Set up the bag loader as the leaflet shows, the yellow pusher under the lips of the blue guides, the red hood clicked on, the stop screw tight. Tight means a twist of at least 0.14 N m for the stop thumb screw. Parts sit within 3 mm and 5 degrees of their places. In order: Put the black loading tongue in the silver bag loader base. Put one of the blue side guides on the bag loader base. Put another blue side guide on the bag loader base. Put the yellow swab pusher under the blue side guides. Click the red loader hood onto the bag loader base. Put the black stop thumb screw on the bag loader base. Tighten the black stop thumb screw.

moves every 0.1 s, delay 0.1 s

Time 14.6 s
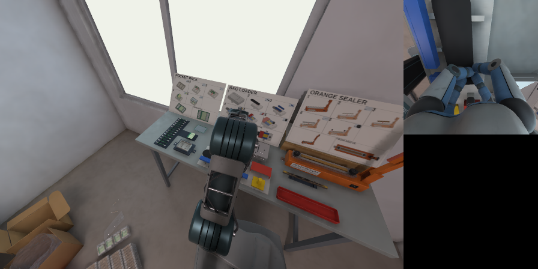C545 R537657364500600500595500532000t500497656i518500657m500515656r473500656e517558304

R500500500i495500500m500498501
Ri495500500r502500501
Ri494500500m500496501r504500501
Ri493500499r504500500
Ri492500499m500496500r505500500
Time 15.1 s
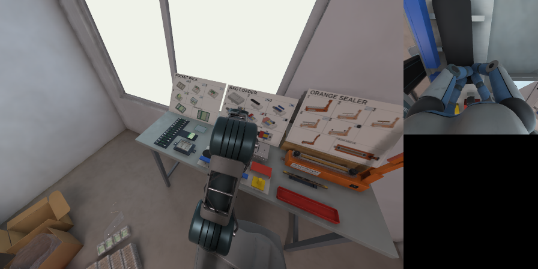C545 R537657364500600500595500532000t500495657i515500659m500513657r474500657e517558304

Ri491500498m500495500r505500500
R500502502m500495500r505500500
R501502503500501500500m500495500r505500500
R502502506500503500500r505500500
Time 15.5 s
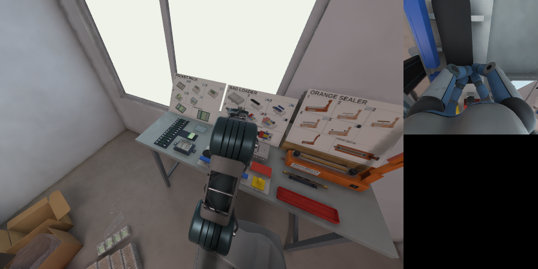C545 R537657364500600500595500532000t500494658i514500660m500510658r480500657e517558304

R503502508500504500500r505500500
R504502510500504500500r505500500
R504502510500504500500r506500500
R504502509500504501500r506500499
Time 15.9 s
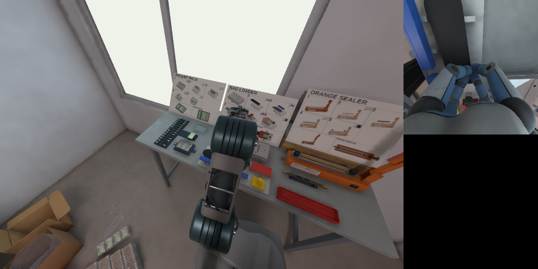C545 R539657367501600500596499527000t500493658i514500661m500508658r484500658e518559306

R503502508500504501500r507500499
R502503506r507500499
R501503503501501500500r508500499
Rt500503499i491500496m500495498r505500498
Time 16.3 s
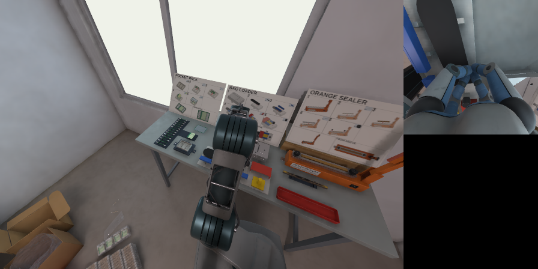C545 R540656370500600499598500522000t500493658i514500661m500509659r487500659e520560309

Rt500507496i485500492m500489494r511500494
Rt500510495i481500490m500484491r515500491
R500503501t500511493i478500488m500482489r518500490
R500501501t500511494i478500488m500482489r518500490
